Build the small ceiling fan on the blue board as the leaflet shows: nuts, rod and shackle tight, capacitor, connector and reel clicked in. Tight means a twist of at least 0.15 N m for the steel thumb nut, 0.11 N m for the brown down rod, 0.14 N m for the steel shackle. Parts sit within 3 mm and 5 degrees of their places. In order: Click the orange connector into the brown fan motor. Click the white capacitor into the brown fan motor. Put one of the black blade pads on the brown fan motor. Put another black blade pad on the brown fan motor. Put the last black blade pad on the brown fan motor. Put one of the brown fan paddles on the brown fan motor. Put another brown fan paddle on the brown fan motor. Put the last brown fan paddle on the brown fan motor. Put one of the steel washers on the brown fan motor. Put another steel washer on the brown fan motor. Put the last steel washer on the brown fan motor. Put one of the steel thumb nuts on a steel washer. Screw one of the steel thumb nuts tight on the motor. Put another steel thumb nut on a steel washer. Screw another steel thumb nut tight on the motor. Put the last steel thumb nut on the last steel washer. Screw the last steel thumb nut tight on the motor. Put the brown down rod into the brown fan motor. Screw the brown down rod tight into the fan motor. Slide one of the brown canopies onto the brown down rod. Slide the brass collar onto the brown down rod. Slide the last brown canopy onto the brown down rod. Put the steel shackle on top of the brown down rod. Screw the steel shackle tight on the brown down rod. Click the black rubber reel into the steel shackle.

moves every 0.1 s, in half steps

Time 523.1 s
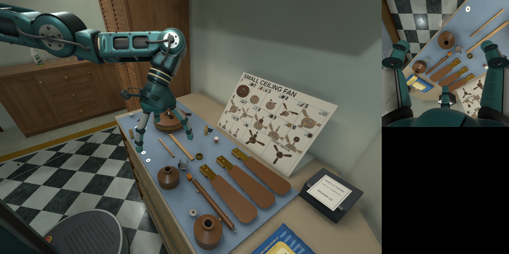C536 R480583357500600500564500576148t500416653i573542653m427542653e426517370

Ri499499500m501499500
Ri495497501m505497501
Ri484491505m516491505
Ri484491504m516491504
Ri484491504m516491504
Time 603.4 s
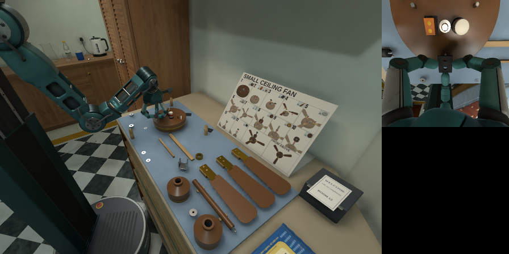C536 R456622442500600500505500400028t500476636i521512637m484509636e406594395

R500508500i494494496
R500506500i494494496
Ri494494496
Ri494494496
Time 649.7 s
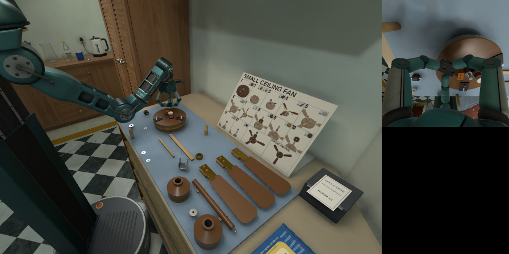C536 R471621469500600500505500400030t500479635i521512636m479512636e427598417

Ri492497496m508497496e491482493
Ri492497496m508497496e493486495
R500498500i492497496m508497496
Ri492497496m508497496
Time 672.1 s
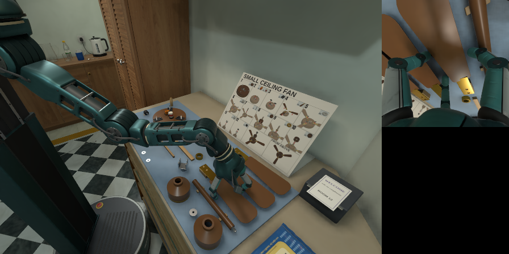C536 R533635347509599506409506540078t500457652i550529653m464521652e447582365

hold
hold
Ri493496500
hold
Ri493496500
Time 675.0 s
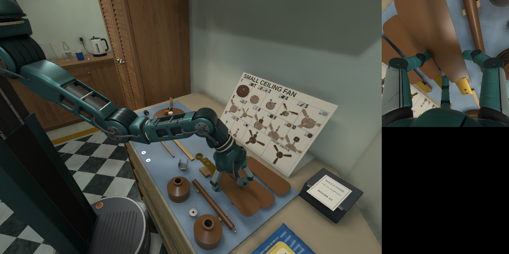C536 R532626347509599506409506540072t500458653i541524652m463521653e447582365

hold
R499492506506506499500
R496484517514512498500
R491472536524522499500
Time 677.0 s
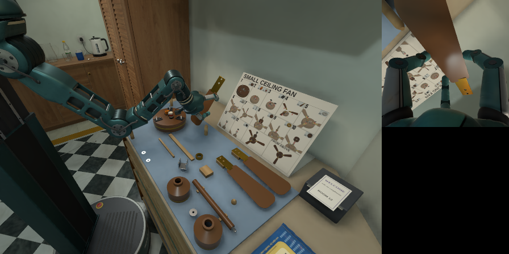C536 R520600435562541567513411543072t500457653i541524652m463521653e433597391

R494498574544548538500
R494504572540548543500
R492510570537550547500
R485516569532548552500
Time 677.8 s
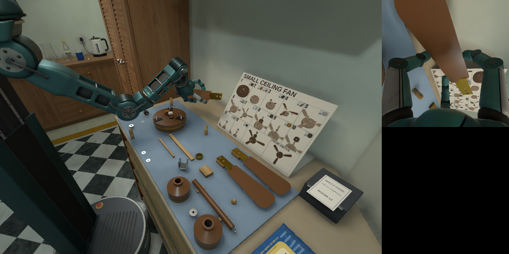C536 R511607465563567540578443472072t500457653i541524652m463521653e436589409

R439518565506540560500
R426516565500538561500
R420512564496536559500
R414508561492536558500
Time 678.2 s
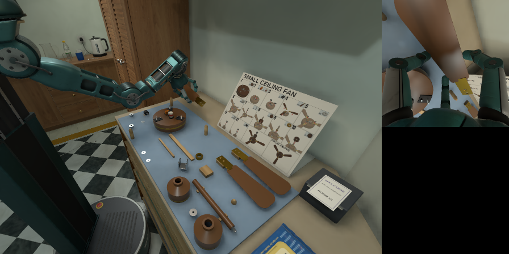C536 R495611478537589524583479449072t500457653i541524652m463521653e438581419

R409510557488534556500
R407512558486534555500
R413514553483534551500
R422518545482532543500
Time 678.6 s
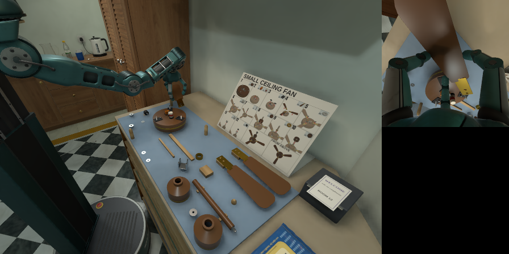C536 R475614490504600507571502430072t500457653i541524652m463521653e437573430

R437520537485528534500
R455516527489520524500
R474510516494514515500
R489504508497506507500
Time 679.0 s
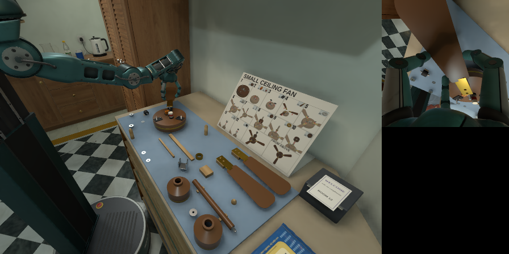C536 R466618495488599500560507420072t500457653i541524652m463521653e436567435

hold
R500500500502500500500
hold
hold
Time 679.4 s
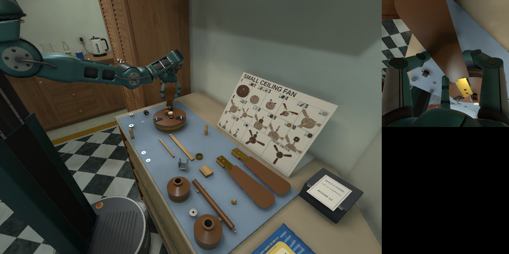C536 R465618495488599500560507420072t500457653i541524652m463521653e436567435

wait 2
R502502498
R502504500
R502506500
R502504500
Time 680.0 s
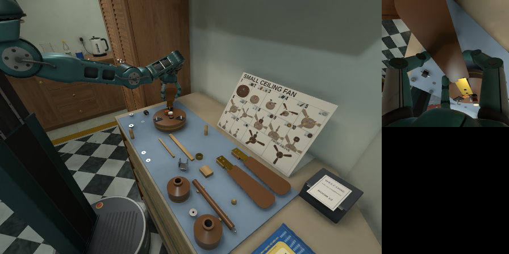C536 R466619495488599500560507420072t500457653i541524652m463521653e436567435

hold
hold
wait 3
R500502500
R498506498
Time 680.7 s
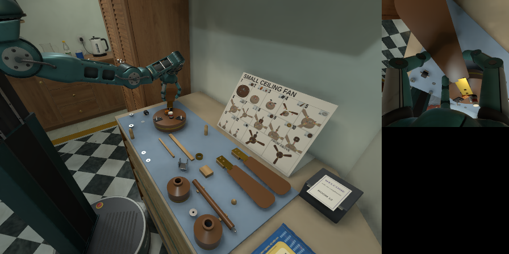C536 R466619495488599500560507420072t500457653i541524652m463521653e436567435

R498506498
R500506500
hold
R500500500
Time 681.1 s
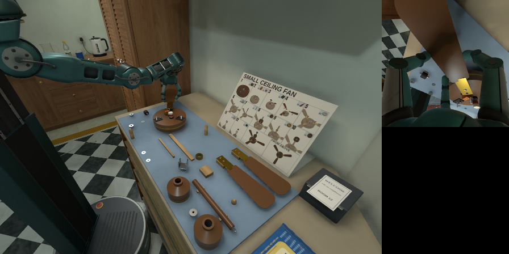C536 R466621495488599500560507420072t500457653i541524652m463521653e436567435

hold
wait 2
R500502498
R500506498
R500510500
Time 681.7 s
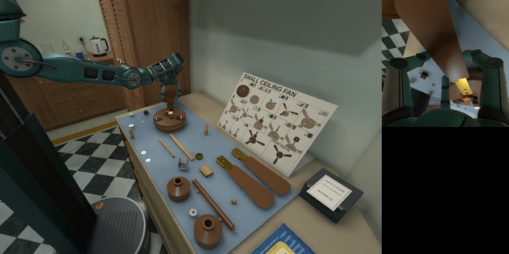C536 R466621495488599500560507420072t500457653i541524652m463521653e436567435

R500512500
R500508500
hold
hold
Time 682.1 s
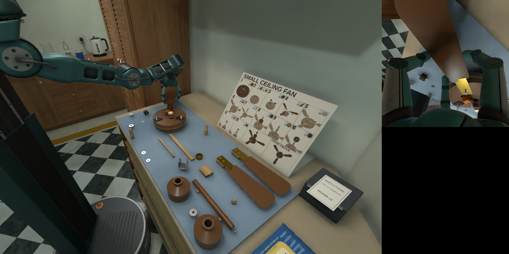C536 R466623495488599500560507420072t500457653i541524652m463521653e436567435

R498500500
hold
R500500500
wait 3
R500500498
R498502498
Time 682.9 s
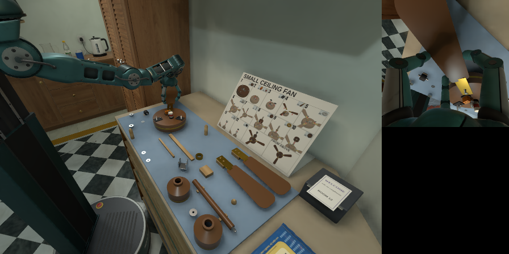C536 R466623495488599500560507420072t500457653i541524652m463521653e436568434

hold
R498502500498498500500
hold
R500500500
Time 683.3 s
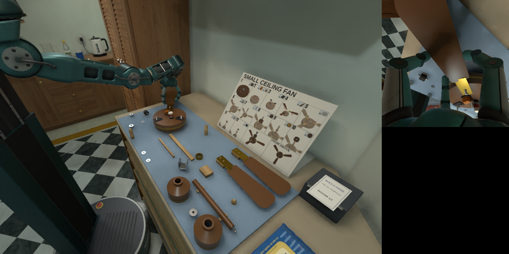C536 R465624495488599499561507421072t500457653i541524652m463521653e436567435

hold
hold
Rt500490500i507504500m494504500
Rt500489500m493504500
Rt500489500i507504500m493504500
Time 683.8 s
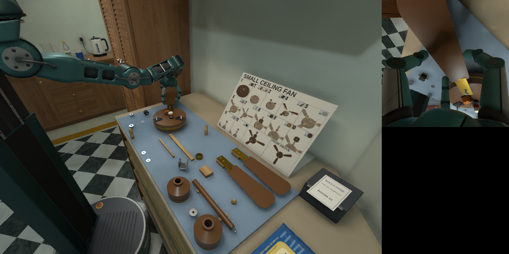C536 R465624495488599499561507421083t500450653i545526652m459524653e436567435

Rt500496500i507504500
Rt500502500m499500500
Rm501500499
Rt500503500
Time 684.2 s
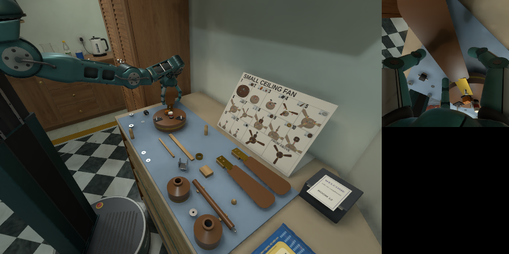C536 R465624495488599499561507421091t500449653i552530652m457525653e436567435

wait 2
R498500500
R498498500
R496488499
R496478499
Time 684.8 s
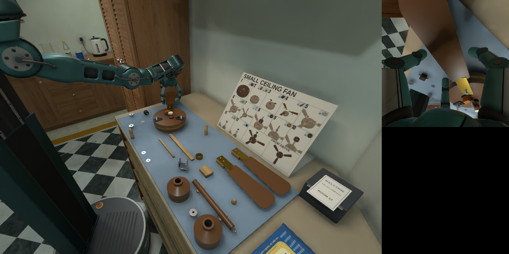C536 R465623495488599499561507421090t500449653i552530652m457525652e435568435

R498470500502500500500
R500464500
R500470500
R500478500
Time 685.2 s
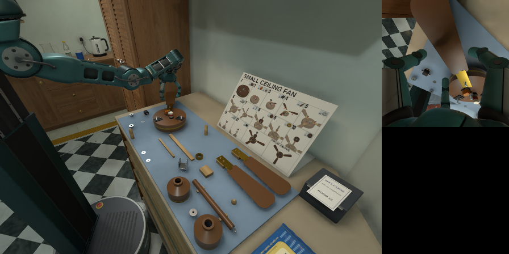C536 R465616495488599500561507421090t500449653i552530652m457525652e435568435

R500490500
hold
hold
Rt500508499i493496500m493504500
hold
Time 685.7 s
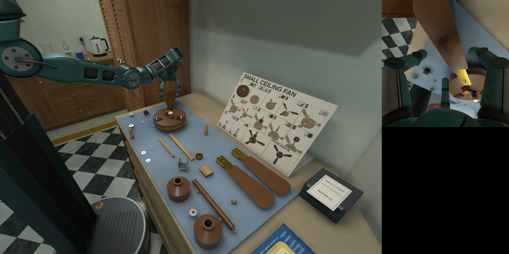C536 R465615495488599500561507421089t500451653i551529652m456526652e435568435

Rt500506500i493496500
Ri493496500
Ri494496500
Ri494497500
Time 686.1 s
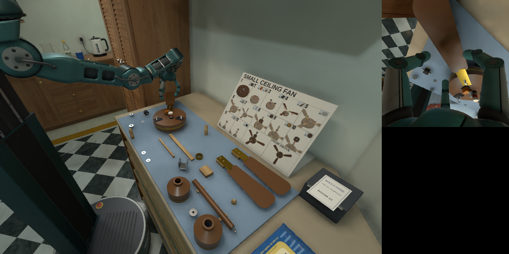C536 R465615495488599500561507421082t500457653i542524652m450529652e435568435

Ri495497500
Ri497498500
hold
hold
R497496496
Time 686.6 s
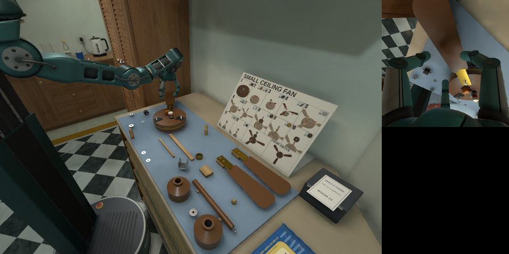C536 R465615495488599500561507421079t500457653i537522653m450529652e435568435

R495492493
R490488485502502500500
R485484480504504499500
R478480471504504501500
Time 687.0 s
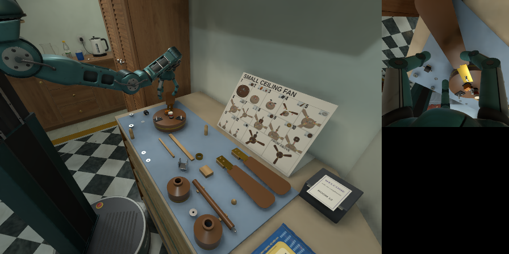C536 R463613492489599502559508420079t500457653i537521653m450529652e434573432

R473478463504502501500
R472480462502502500500
R477484467
R484488476500502500500
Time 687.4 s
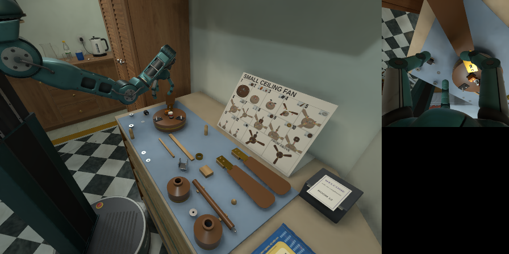C536 R457608484489599505558510419079t500457653i537521653m450529652e430582427

R490494485
R493498493
R498500498500500500500
hold
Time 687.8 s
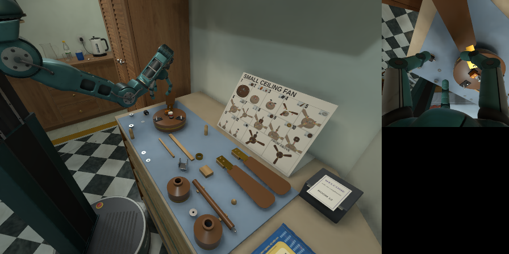C536 R456608482489599505558510419079t500457653i537521653m450529652e429584426

hold
R502500498 B500500499
B500500492
B500500482
B500500472
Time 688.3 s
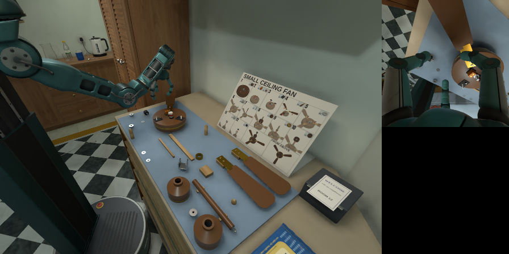C536 R458608480489599505556510418079t500457653i537521653m450529652e431584424

B500500463
R502498498 B500500455
B500500447
B500500440
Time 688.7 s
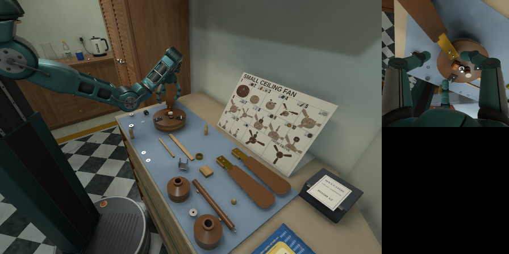C536 R470608466490599507545510411079t500457653i537521653m450529652e436584415

B500500433
B500500428
R502500498 B500500424
B500500420
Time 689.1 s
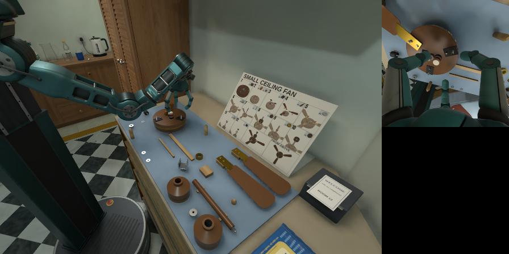C536 R486608441491599508525510404079t500457653i537521653m450529652e442584398

B500500418
B500500417
B500500417
B500500418
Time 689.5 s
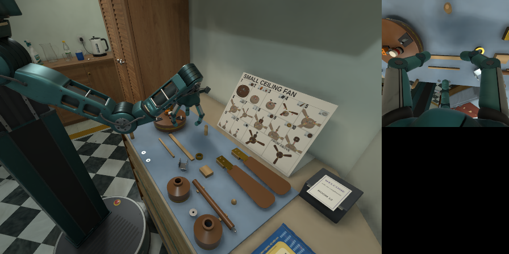C536 R497608413493599510504510401079t500457653i537521653m450529652e444584377

B500500420
B500500423
B500500428
B500500434
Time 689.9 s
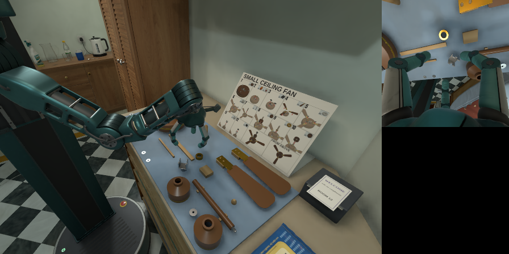C536 R501608376496599512478511403079t500457653i537521653m450529652e442584358

B500500440
R500500502 B500500447
B500500454
R500500502 B500500463
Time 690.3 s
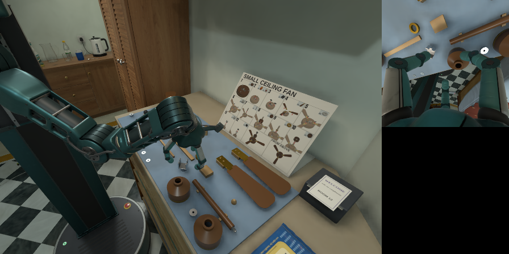C536 R499608353498599512463511408079t500457653i537521653m450529652e437584345

B500500472
R500500502 B500500482
B500500491
R501500504 B505500498
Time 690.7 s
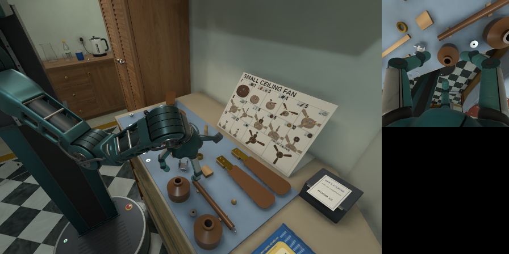C536 R497608345499599512457511410079t500457653i537521653m450529652e435584341

B516500500
B530500501
B543500501
B553500500
